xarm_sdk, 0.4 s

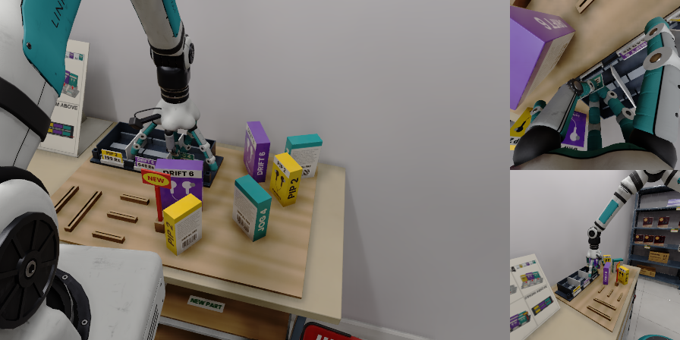R 643 -21 100, 1 0 -100, 98 -17 1, 1, tips 0 -8 147, 98 -31 140, 6 6 147, -6 6 148, -97 -32 141. Base. Camera -67 -183 637, 78 -3 -63, 3 -100 9
arm.set_servo_cartesian([642.9, -21.0, 100.0, 179.3, 0.0, 80.0])
arm.set_gripper_position(6)
arm.move_thumb(0.0, -8.1, 147.2)
arm.move_index(97.5, -31.3, 140.5)
arm.move_middle(6.5, 6.4, 147.3)
arm.move_ring(-5.9, 5.8, 148.4)
arm.move_little(-97.5, -31.7, 140.7)
base.move(0.0, 0.0, 0.0)

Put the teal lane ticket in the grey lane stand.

arm.set_servo_cartesian([641.7, -20.0, 78.7, 178.8, 0.1, 80.1])
arm.set_gripper_position(0)
arm.move_thumb(0.0, -2.6, 144.3)
arm.move_index(98.0, -31.6, 140.3)
arm.move_middle(2.5, 3.8, 144.5)
arm.move_ring(-0.3, 0.9, 144.4)
arm.move_little(-98.2, -32.3, 140.4)
base.move(-0.2, 0.3, 0.0)
